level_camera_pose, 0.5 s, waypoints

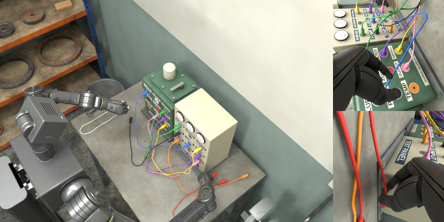R 195 1438 645, 61 60 52, -65 0 76, 0, tips 13 31 104, 14 48 105, 5 37 58, -8 34 51, -18 33 47. L -223 1278 941, 40 67 62, -84 0 55, 9, tips 12 -24 104, 13 -55 105, 5 -36 62, -8 -34 56, -18 -33 50. Base. Camera 1464, -1 81 59, 100 1 0
R549860411561560552435500576000t500500500i500500500m500500500r500500500l500500500 L444820485540567562416500555009t500500500i500500500m500500500r500500500l500500500 B500500500

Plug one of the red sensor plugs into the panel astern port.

R544851408561560552435500576000t500505499i501495499m500500499l500501499
